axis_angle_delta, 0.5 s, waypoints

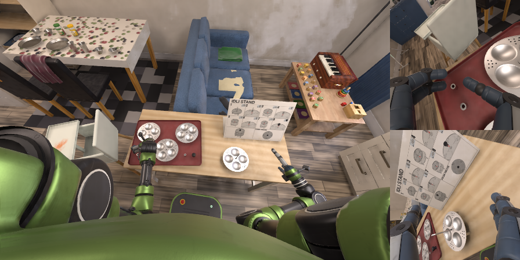R 413 -422 176, 80 20 -57, -36 -60 -71, 126, tips 0 -75 146, 12 74 147, -12 74 147. L 407 434 101, 5 79 -62, 81 -39 -43, 25, tips 0 22 129, 12 -21 130, -12 -21 130. Base. Camera 97 9 971, 48 7 -87, 14 -99 0

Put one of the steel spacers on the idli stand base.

right position: 0.0 0.0 0.0
left position: -2.7 2.0 -5.6; rotation: 0.01 0.03 1.00 3.1; gripper: 2.6; thumb: 0.0 0.0 0.0; index: 0.0 0.0 0.0; middle: 0.0 0.0 0.0
base: 0.0 0.0 0.0
